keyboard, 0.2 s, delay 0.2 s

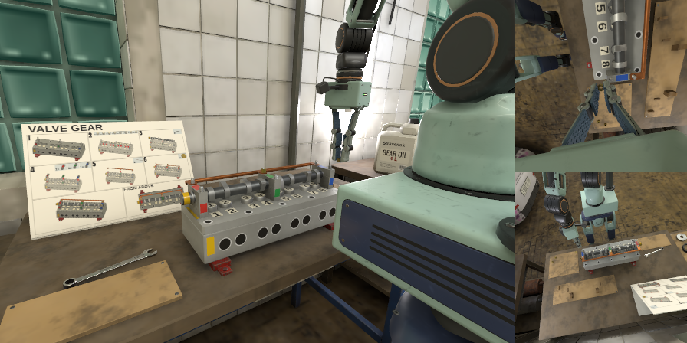R 227 135 688, 0 100 1, -66 0 76, 12. Base. Camera 1159, 1 27 96, 100 -2 0

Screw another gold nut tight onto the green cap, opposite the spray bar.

> a46 s22 q14 x5
